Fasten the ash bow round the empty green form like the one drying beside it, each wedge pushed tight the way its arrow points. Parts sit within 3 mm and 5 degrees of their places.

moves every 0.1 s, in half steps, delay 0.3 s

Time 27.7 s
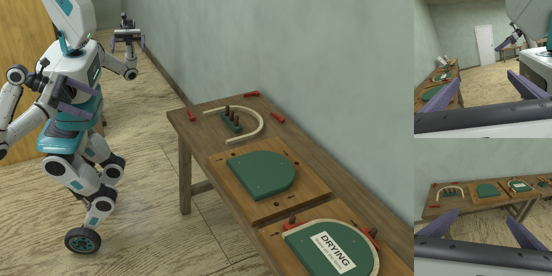C538 R399690535586550508504508400128e311720508 L412691652512507401401501488128e394760732

B501500415
L500500500500500500500 B501499415
B501499415
B501500415
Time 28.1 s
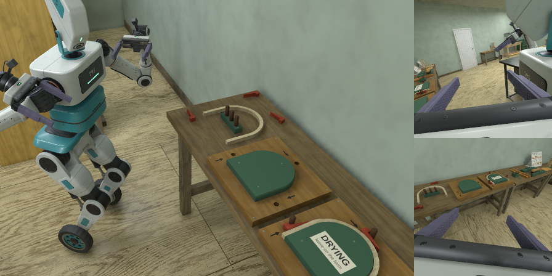C538 R372690523586550485479508403128e281720520 L415691633486507401401501514128e417760715

R499500502 B501500416
B501500417
B501500418
B501500420
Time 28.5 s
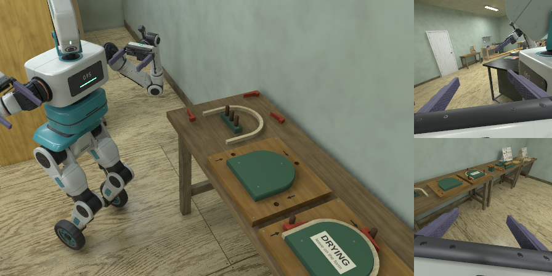C538 R343690518579550464454508411128e254720538 L413691613461507408408501539128e436760692

B501500423
B501500425
B501500428
B501500431
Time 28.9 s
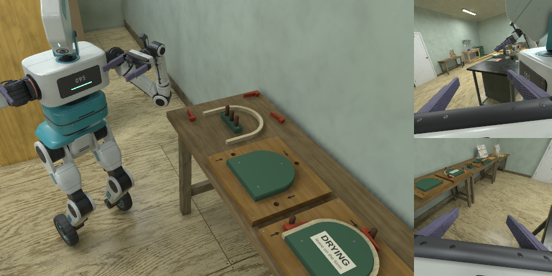C538 R318690520569550447436508423128e233721563 L407691598442507419419501558128e448760666

B501500435
R501500498 B501500438
B501500442
B501500446
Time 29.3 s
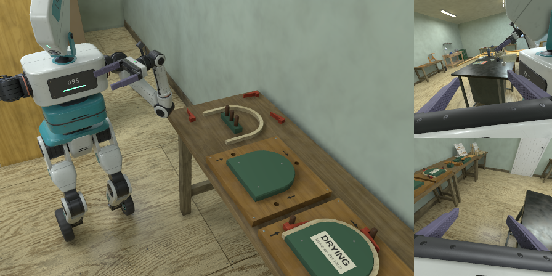C538 R291690529554550432419508441128e221721588 L397691582424507436436501577128e453760641

B500500451
B500500456
B501500460
B501500465
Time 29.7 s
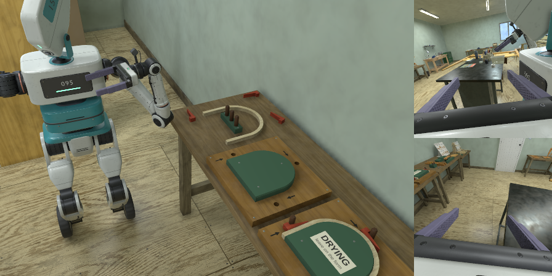C538 R274690539541550424410508456128e215720610 L387691573414507450450501587128e453760621

B500500470
B500500476
R502500501 L501500503 B500500482
B500500487
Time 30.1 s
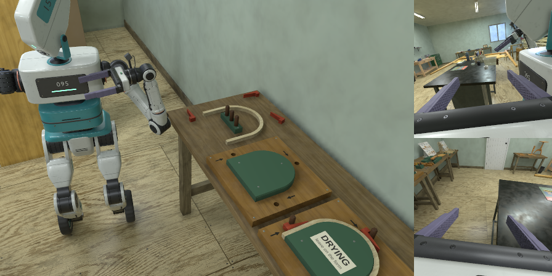C538 R264690547532550419406508467128e213720626 L380691568408507460460501592128e451760606

R501500498 B500500492
B501500498
R501500498 B506500505
B513500513
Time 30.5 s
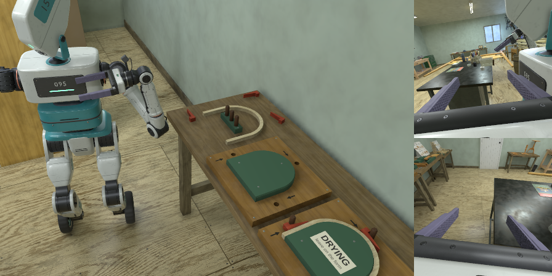C538 R260690551528550418404508472128e213720633 L377691566407507465465501594128e449761600

L502500497 B521500522
B529501530
B537502537
R502500497 B544502543
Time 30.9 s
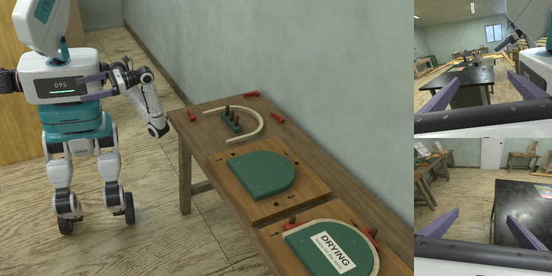C538 R262689546530550418405508470128e213720629 L379691564407507463463501593128e450761599

B550502550
B555502556
R503500499 B559503561
L502500501 B563504564
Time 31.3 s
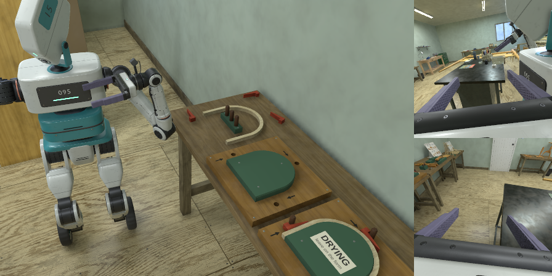C538 R278690520540550423409508458128e218720600 L392691552413507452452501588128e457760596

B566505567
B569505570
B570504571
B570504571
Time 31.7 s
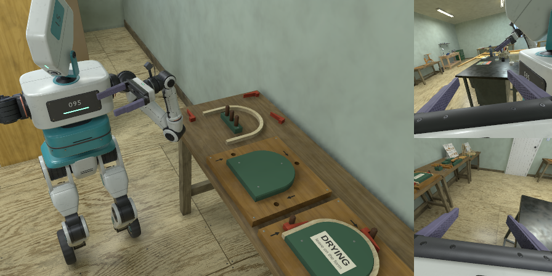C538 R308690485553550432419508442128e233720554 L414691538423507436436501577128e469760593

B569505571
L502500501 B568505569
B565504567
B562503563
